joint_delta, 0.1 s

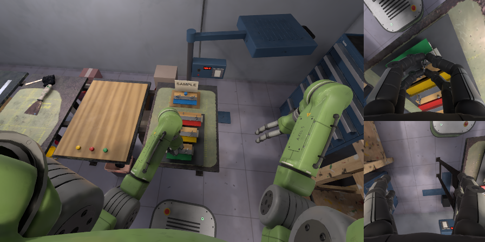R joints 18 -31 96 51 110 159 3, 433 -311 204, 0 0 -100, 0 100 0, 126, tips 18 -74 147, 18 74 147, -18 74 147, -18 -74 147. L joints -17 -34 61 77 49 -132 -55, 385 103 51, 0 0 -100, 51 86 0, 0, tips 18 9 146, 18 -6 146, -18 -6 146, -18 5 146. Torso joints 747. Base. Camera 99 11 779, 52 9 -85, 17 -99 0

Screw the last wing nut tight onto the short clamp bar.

R500501500499500500500500 L497523454533512480211500t500494497i503509496m500509495r500489495 B500500500
